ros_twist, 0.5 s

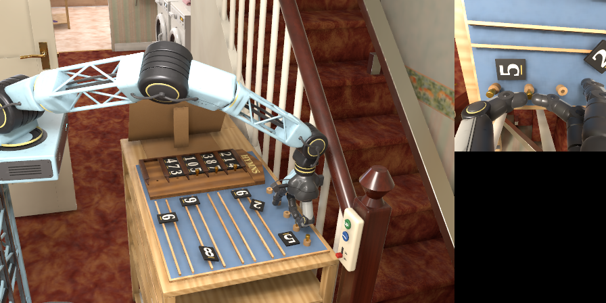R 864 -170 47, -1 5 -100, -11 99 5, 6, tips 0 -17 158, 30 104 172, 0 12 160, -30 104 172. Camera 387 -1372 936, 18 87 -46, 98 -19 3

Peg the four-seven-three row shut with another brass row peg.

twist: {linear: {x: -0.102, y: 0.102, z: 0.064}, angular: {x: 0.00, y: 0.00, z: 0.00}}
gripper: {position: 0.000}
thumb: {thumb_x: 0.000, thumb_y: 0.000, thumb_z: 0.000}
index: {index_x: 0.000, index_y: -0.007, index_z: 0.004}
middle: {middle_x: 0.000, middle_y: 0.000, middle_z: 0.000}
ring: {ring_x: 0.000, ring_y: -0.007, ring_z: 0.004}
